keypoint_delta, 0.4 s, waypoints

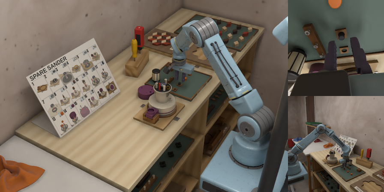R 164 1077 1610, 0 100 0, 85 0 -53, 25. Base. Camera 1948, -1 60 80, 100 1 0

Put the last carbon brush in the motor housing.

R503517497500499500500499500
